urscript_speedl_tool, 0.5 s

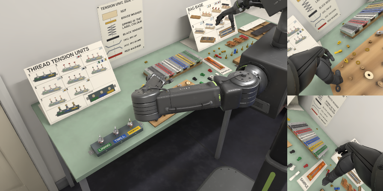R 419 642 1304, 0 100 0, -72 0 69, 81, tips 13 -10 103, 18 89 104, 3 90 105, -11 90 102, -24 88 86. L 9 849 969, 14 99 7, 53 -1 -85, 19, tips 14 -18 91, 14 -62 91, 6 -37 62, -8 -33 56, -18 -33 50. Base. Camera 933, -3 65 76, 100 4 0

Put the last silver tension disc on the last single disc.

speedl(in_tool([-0.001, 0.000, 0.000, 0.00, 0.00, 0.00]), a=5) # right
rq_move(0) # right
set_thumb([0.000, 0.000, 0.000]) # right
set_index([0.000, 0.000, 0.000]) # right
set_middle([0.000, 0.000, 0.000]) # right
set_ring([0.000, 0.000, 0.000]) # right
set_little([0.000, 0.000, 0.000]) # right
speedl(in_tool([0.221, -0.066, 0.075, -0.02, -0.04, 0.16]), a=5) # left
rq_move(195) # left
set_thumb([0.000, 0.000, 0.000]) # left
set_index([0.000, 0.000, 0.000]) # left
set_middle([0.000, 0.000, 0.000]) # left
set_ring([0.000, 0.000, 0.000]) # left
set_little([0.000, 0.000, 0.000]) # left
set_base([0.000, 0.000, 0.000])
